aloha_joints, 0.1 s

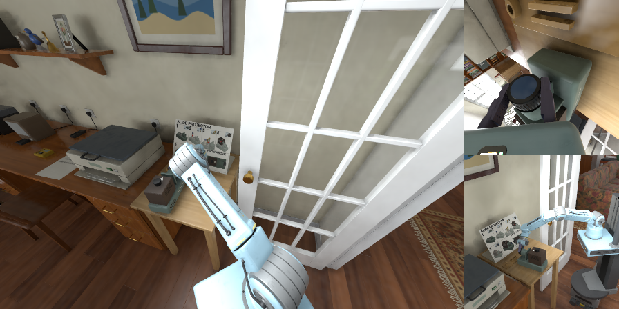R joints 159 -67 145 73 -66 -78 2, 740 162 88, 24 67 -71, -39 -60 -70, 48. Torso joints 534. Head -25 39. Camera 18 148 752, 70 -33 -63, -43 -90 0
[2.782, -1.164, 2.539, 1.268, -1.159, -1.362, 0.037, 0.67, 0.534, -0.444, 0.686]

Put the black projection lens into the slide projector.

[2.771, -1.162, 2.530, 1.282, -1.146, -1.372, 0.032, 0.53, 0.534, -0.445, 0.686]
